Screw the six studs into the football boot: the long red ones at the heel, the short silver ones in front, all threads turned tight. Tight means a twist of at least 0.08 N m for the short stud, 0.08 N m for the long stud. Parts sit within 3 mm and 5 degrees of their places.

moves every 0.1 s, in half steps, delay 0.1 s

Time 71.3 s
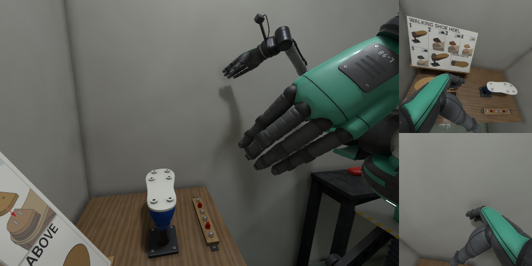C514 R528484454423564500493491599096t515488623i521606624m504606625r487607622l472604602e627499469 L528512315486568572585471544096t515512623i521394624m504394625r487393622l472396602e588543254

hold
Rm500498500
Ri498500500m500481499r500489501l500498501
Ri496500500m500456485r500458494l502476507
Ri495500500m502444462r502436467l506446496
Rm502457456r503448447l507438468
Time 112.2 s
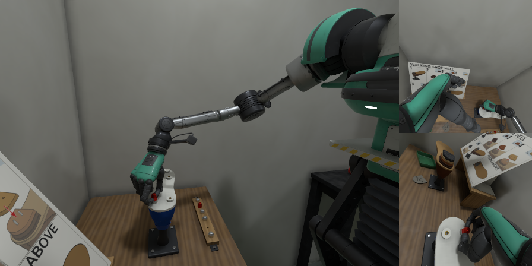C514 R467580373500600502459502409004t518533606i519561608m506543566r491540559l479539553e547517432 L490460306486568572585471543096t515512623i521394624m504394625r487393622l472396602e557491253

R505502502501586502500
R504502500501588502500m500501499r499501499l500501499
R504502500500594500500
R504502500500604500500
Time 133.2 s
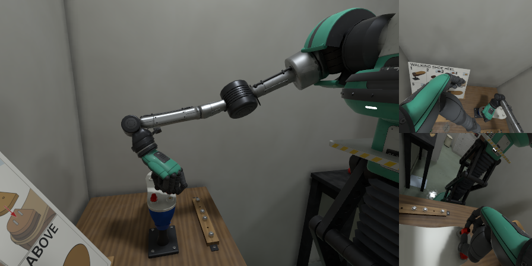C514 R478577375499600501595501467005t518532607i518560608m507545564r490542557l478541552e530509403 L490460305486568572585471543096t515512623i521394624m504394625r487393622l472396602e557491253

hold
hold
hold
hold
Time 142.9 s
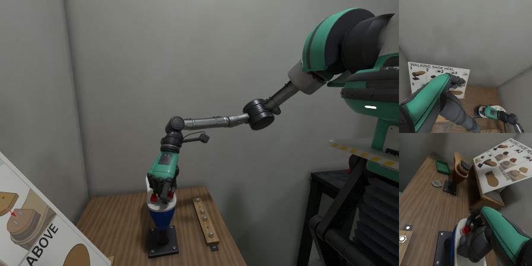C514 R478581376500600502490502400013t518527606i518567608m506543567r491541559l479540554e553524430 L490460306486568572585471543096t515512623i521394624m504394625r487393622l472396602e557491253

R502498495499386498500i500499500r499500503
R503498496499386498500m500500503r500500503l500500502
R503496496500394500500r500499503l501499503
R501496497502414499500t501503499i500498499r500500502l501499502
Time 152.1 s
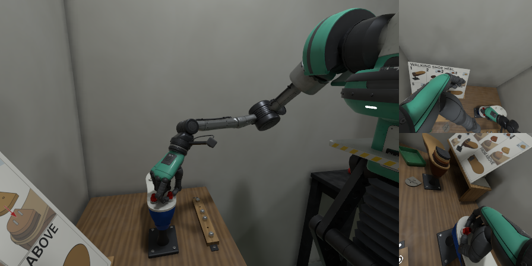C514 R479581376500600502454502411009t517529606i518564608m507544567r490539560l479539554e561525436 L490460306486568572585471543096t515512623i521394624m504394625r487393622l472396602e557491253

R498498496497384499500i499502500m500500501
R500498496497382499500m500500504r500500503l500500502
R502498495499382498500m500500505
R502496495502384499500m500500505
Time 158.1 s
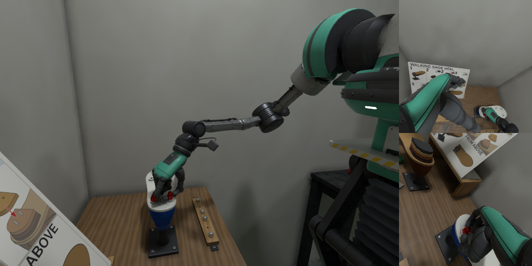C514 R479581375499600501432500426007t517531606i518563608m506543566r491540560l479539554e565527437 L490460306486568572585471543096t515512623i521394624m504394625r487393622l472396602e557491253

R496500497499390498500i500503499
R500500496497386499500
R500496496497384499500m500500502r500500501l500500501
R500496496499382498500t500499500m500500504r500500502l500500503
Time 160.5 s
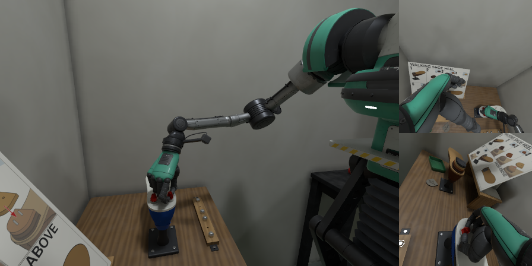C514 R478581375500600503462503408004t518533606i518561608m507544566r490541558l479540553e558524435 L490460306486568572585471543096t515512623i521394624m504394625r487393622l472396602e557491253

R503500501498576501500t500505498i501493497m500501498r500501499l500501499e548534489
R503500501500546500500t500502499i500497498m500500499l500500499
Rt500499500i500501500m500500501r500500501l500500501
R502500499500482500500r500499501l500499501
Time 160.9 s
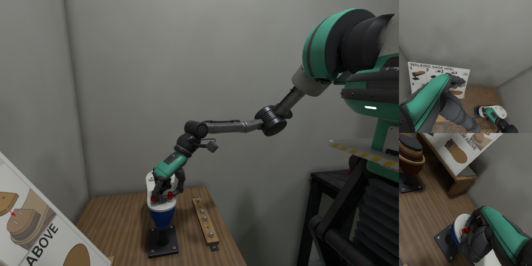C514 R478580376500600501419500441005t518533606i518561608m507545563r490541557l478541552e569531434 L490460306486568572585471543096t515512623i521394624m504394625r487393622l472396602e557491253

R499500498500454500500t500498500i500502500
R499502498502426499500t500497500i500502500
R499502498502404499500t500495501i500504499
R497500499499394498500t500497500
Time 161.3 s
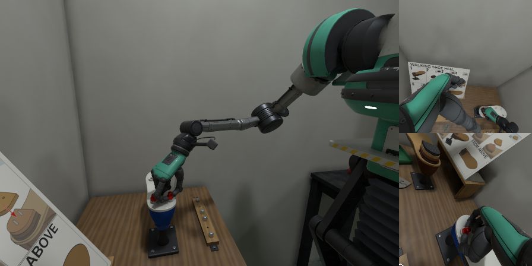C514 R478581375500600503441502419008t518531606i518563608m507544565r490540558l478540553e564527436 L490460306486568572585471543096t515512623i521394624m504394625r487393622l472396602e557491253

R498498496497388499500
R500496496497386499500m500499502r500500501l501500501
R500498496499386498500m500499505r500500504l500500503
R500498496501386497500m500500506r500499504
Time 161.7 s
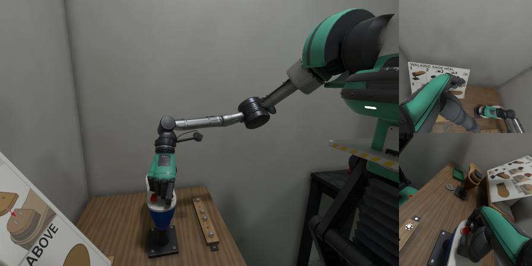C514 R478581376499600502518503402012t518528606i518566607m507544565r490540558l478540553e548522426 L490460306486568572585471544096t515512623i521394624m504394625r487393622l472396602e557491253

R502498495501386497500t500501500m500500507r500500507l500499506
R503496496501400497500i500499500l501499504
R504496498501422497500i500500501
R502496499502452499500t500504501i500496501
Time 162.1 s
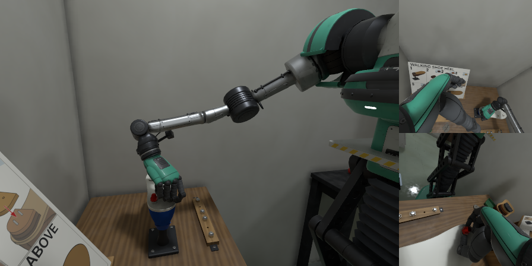C514 R478581375498600501583502445012t518528606i518566607m507543573r490540565l478539559e532512406 L490460306486568572585471543096t515512623i521394624m504394625r487393622l472396602e557491253

Rt500504500i500496500
Rt500504500i500495500
R503502501i501495500
R501500502500518500500t500502500i500500499
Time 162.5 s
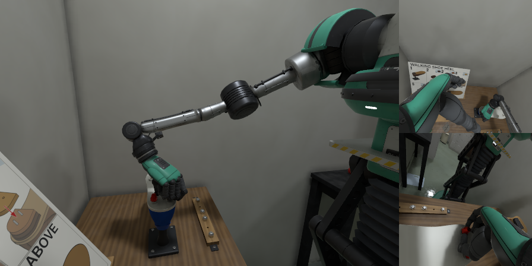C514 R478581375499600502593502463006t518532606i518563608m507543574r490540566l479539559e530509400 L490460306486568572585471543096t515512623i521394624m504394625r487393622l472396602e557491253

R499500503500544500500t500498500i500499500
R499502503500572500500t500501498i500497498m500500499r500500499
R499502503500596500500t501504497i501493497m500500497r500500497l500500498
R500500504501610502500t501506497i501493497l501500497
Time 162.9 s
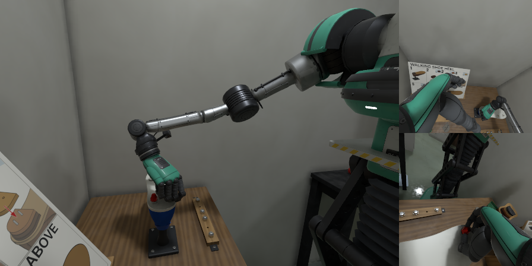C514 R478581375499600502578502437006t517531606i518562607m507543574r490540566l479539559e534514408 L490460305486568572585471543096t515512623i521394624m504394625r487393622l472396602e557491253

R500500504499614503500m500500497r500500497
R500500504498614501500t501507497i501492497m500500497r500500497l501501497
R500500504498614501500m500500497
R502500504499612503500m500500497r500500497l500500498
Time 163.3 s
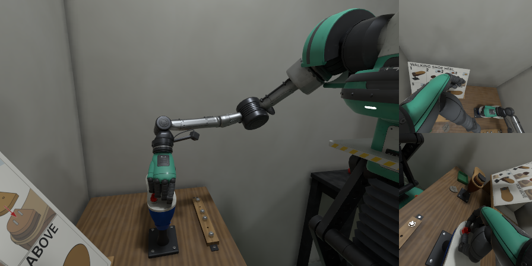C514 R478581375500600503506503400005t517532606i518561607m507543570r491540562l479539556e550523427 L490460306486568572585471543096t515512623i521394624m504394625r487393622l472396602e557491253

R504500503499608503500m500500497r500500497l500500498
R504500503499596503500
R503500501501578502500m500500497r499501497l500501498
R503498501501552502500t501503499i501496499m500500499r500500499l500500499
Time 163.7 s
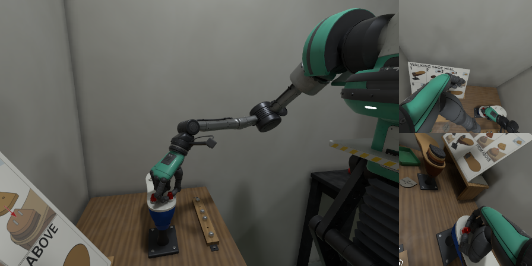C514 R478581375500600501434501425004t517533606i518561608m507544566r491540559l479539553e565527436 L490460306486568572585471543096t515512623i521394624m504394625r487393622l472396602e557491253

R502498499501524502500t501500500i500499500m500500501r500500501l500500501
R500500500501492502500t501499500i500501500m500500502
R500500500501462502500t500498500i499502499
R500500500502434499500t500497501i499503500
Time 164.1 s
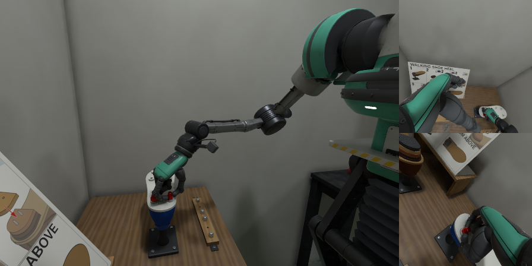C514 R478580376500600501421500439005t517532606i518561608m507543566r491540559l479540553e568529436 L490460306486568572585471543096t515512623i521394624m504394625r487393622l472396602e557491253

R499500498502410499500t500496500i500503500
R497500499500398500500i500503500
R498498496499390498500m500500501r500500501l500499501
R498498496499384498500m500500504r500500503l500500502
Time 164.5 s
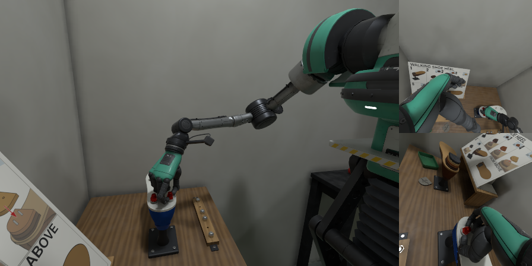C514 R478581376500600503470502405011t517528606i518565608m507544567r491540559l479540554e557524435 L490460306486568572585471543096t515512623i521394624m504394625r487393622l472396602e557491253

R498498496499382498500m500500505r500500504l500500503
R500498496499382498500m500500505r500500504l500500504
R502498495499384498500m499500504r499500503
R503496496502392499500t500504500i500496500r499500503l500500503
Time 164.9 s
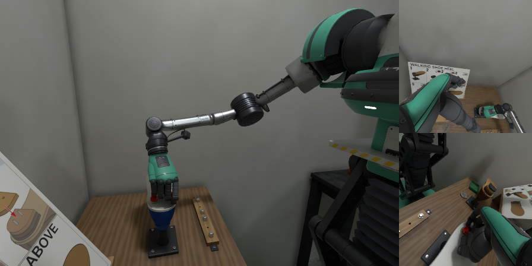C514 R478581375499600502553502415012t517528606i518566608m507543572r491540563l479539557e539517418 L490460306486568572585471544096t515512623i521394624m504394625r487393622l472396602e557491253

R504496498502410499500t500505500i500495500
R502496499504438498500r500500501
R501498502504470498500i500499500
R501498502502490499500t500498500i500498499
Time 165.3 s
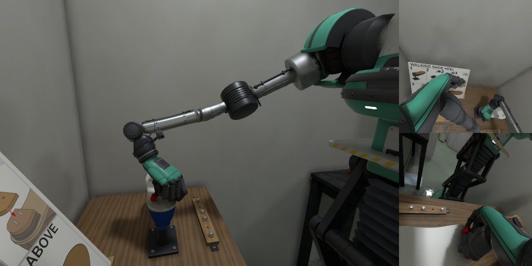C514 R478581375498600501594502465007t517532606i518563608m506543574r490540566l478539560e530509400 L490460305486568572585471543096t515512623i521394624m504394625r487393622l472396602e557491253

Rt501501499i501495498m500500499r500500498l501500498
Rt501504497i501492496m501500497r500500497
Rr500500498
Rt500501500i500497498m500500499
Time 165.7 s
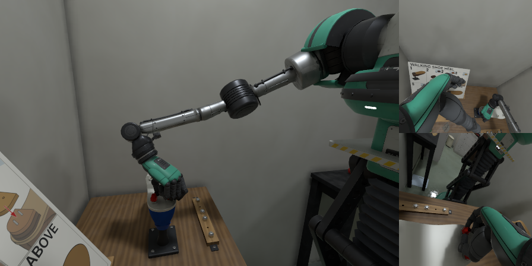C514 R478581375499600502595502469005t517532606i518562608m506543573r490540564l479539558e529508399 L490460306486568572585471543096t515512623i521394624m504394625r487393622l472396602e557491253

R498500501500508500500t500497502i500502500m500500502r500500502l500500501
R498498501500528500500t500495502i499505500l500500502
R498500501500552500500t500495501m500500502
R501500502500576500500i500503500m500501502
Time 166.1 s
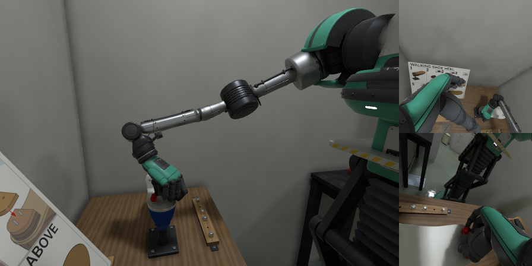C514 R478581375499600502592502460008t517530607i518564608m507543573r490540565l479539559e530509401 L490460306486568572585471543096t515512623i521394624m504394625r487393622l472396602e557491253

R501500502500584500500t500501499i500499500
R502498504498572501500
R501498502498550501500t500505499i500496500
R500500500500526500500t500505500i500495500
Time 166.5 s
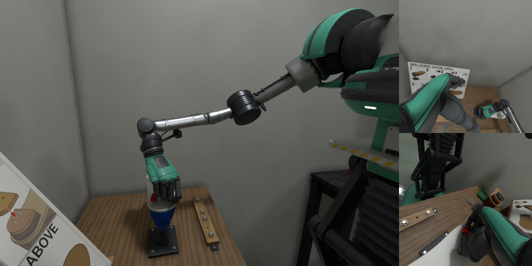C514 R478581375499600502558502418011t517528606i517566608m507544574r490540566l479539560e538517415 L490460306486568572585471543096t515512623i521394624m504394625r487393622l472396602e557491253

hold
R500500500500502500500i501495500
R500500500498512501500t500497500i500499500
R501500502498542501500t500500498i500497498m500500498r500500499l500500499e529512539
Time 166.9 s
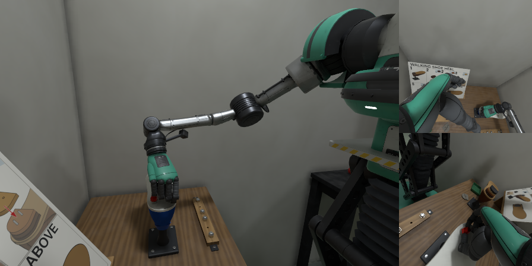C514 R478581375500600502547502412005t517532607i518562608m507544575r490540566l479539560e540519418 L490460306486568572585471543096t515512623i521394624m504394625r487393622l472396602e557491253

R502500504501572502500t501504497i501495497m500500497r500500497l500500497
R500500504501596502500t501506497i501493496l501500497
R500500504500610500500t501507498i502492497m500500497r500500497
R504500503500612500500m500500497r500500497l501501498e578520554
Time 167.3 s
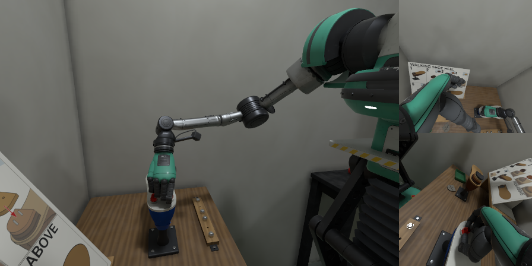C514 R478581375500600503501503400005t518532605i518561607m507544572r490540563l479539557e550522429 L490460306486568572585471543096t515512623i521394624m504394625r487393622l472396602e557491253

R504500503499606503500m500500497l501500498e576532526
R504500503499594503500i501491496m500500497r500500497l500500498
R505500502501576502500t500504498i500494497l500500499
R503500501501544502500t500501499i500498499m500500501r500500501l500500501
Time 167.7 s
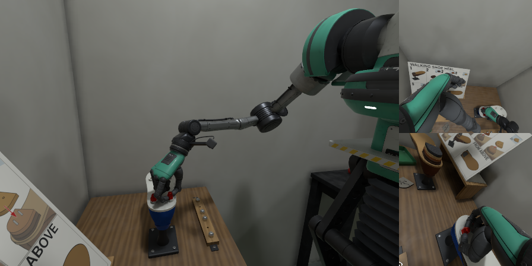C514 R478580376500600501431501428005t518533606i519561608m507544568r490540561l479540555e565528436 L490460306486568572585471543096t515512623i521394624m504394625r487393622l472396602e557491253

R502500499500508500500t500499500i500501500
R502500499500474500500t500498500i501502500
R500502500500444500500t500497501i500502500e471482505
R498502501502416499500t500497500i500503500
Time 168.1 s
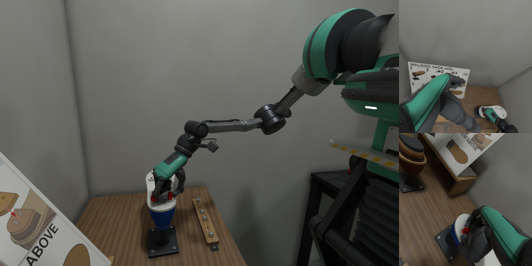C514 R479580375500600501424500435006t517532606i518563608m507544569r490540561l479540556e567529436 L490460306486568572585471543096t515512623i521394624m504394625r487393622l472396602e557491253

R499500498501398497500t500497500i500503500
R498498496499388498500i500503499
R498498496497384499500
R498498496497382499500i500501500m500500501r500500501l500500501
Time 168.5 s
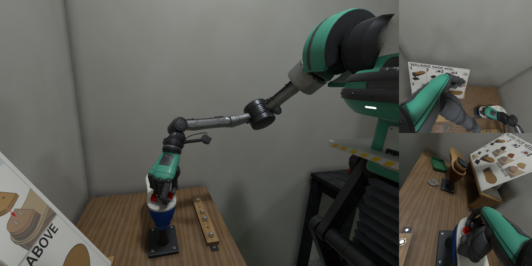C514 R478581376500600503484503401012t517528606i519566608m507544569r490540562l479540556e555524432 L490460306486568572585471543096t515512623i521394624m504394625r487393622l472396602e557491253

R500498496499382498500i499500500m500500503r500500502l500500502
R502496495499382498500m500500504
R502496495501386497500t500501500i499498500m500500504r500500504l500499503
R501496497502404499500t500502499i500498499m500500502r500500502
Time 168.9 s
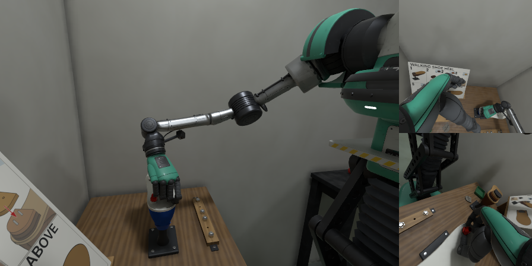C514 R478581375498600501565502424012t517528606i518567608m507544572r490540563l479540557e537516414 L490460306486568572585471544096t515512623i521394624m504394625r487393622l472396602e557491253

R502494499502428499500t500502500i500498500r500500502
R503496501502460499500t500504500i500495500
hold
R500500500502500499500i501495500
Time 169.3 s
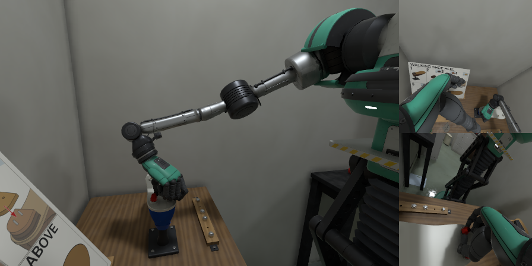C514 R478581375499600501595502468009t517530606i518564608m507544574r490540566l478539560e529509399 L490460305486568572585471543096t515512623i521394624m504394625r487393622l472396602e557491253

R500500500502506499500t500502500i500499500
R500500500500526500500t500498500i500499499
R498500501500552500500t500501499i500496498m500500499r500501499l501501499
R499502503500582500500t501504498i501493497m500500497r500500497l501500497
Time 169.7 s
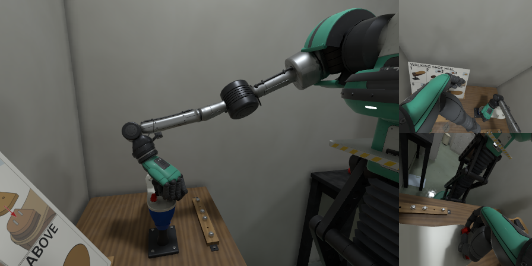C514 R478581375499600502592502461006t517532606i518562608m507544574r490540566l478539560e530509401 L490460306486568572585471543096t515512623i521394624m504394625r487393622l472396602e557491253

R499500503501604502500t501506497i502492496
R498500505501616502500t501507497i502492497m500500497r500500497l501500497
R501500506498618501500m500500497r500500497l501501497e584542600
R501500506498618501500i501492497m500500497r500500497
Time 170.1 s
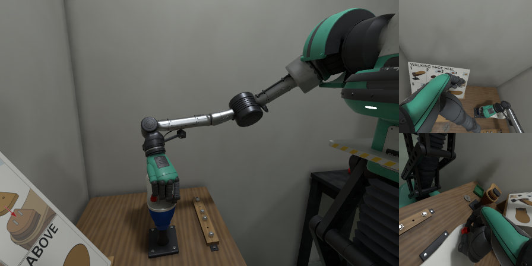C514 R478581375499600503544503410005t518532606i519561607m507544571r490540563l479539557e541519419 L490460306486568572585471543096t515512623i521394624m504394625r487393622l472396602e557491253

R503500505501616502500m500500497r500500497l500500498
R504500505501614502500m500500497r500500497l500500498e584522556
R505500502499610503500e582536524
R505500502499592503500m500500497r500501498l500501498
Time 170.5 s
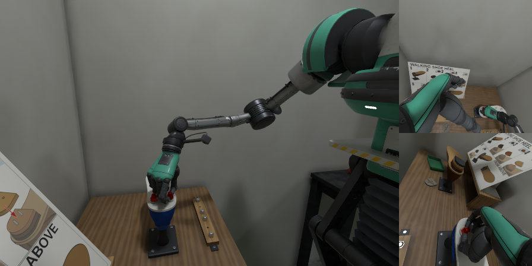C514 R478581375500600503460503408005t517533606i518561608m507544567r491540559l479539554e559525435 L490460306486568572585471543096t515512623i521394624m504394625r487393622l472396602e557491253

R505500502499572503500t501505498i501493497e548532489
R503500501501542502500t500502499i500497499m500500499r499500500l501500500
R504500498500512500500t500499500i500501500m500500502r500499501l500499501
R502500499502478499500
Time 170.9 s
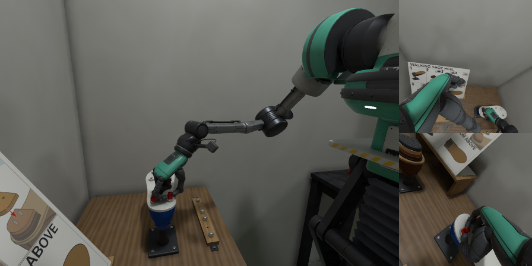C514 R478580376499600501419500441005t517533606i518561608m507544564r491540558l479540552e569531434 L490460306486568572585471543096t515512623i521394624m504394625r487393622l472396602e557491253

R500500500502450499500t500497501i500502500
R500502500500422500500t500497501i500502500
R499502498499402498500t500496500i500504500
R497498499499390498500i500504499
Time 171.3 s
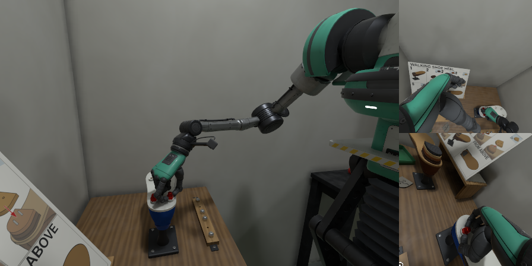C514 R479581376500600502443502418009t517530607i518564608m507544566r491539559l479539553e564527435 L490460306486568572585471543096t515512623i521394624m504394625r487393622l472396602e557491253

R498498496499384498500
R500498496497382499500i499501500m500500503r500500503l500500503
R500498496499382498500m500499505
R500498496499382498500i499499500m500500506r500500503l501499503
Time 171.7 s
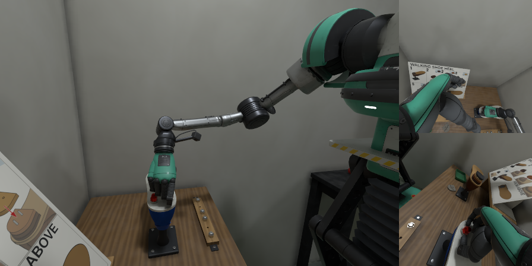C514 R478581376499600502522502403013t517527606i518567608m507544567r491539559l479539554e546521425 L490460306486568572585471544096t515512623i521394624m504394625r487393622l472396602e557491253

R502496495499384498500t500502500i500498500m499500505r499501505l500500504
R503496496501400497500t500505500i500495500
R502496499502422499500
R502496499502454499500i501495500m500500501
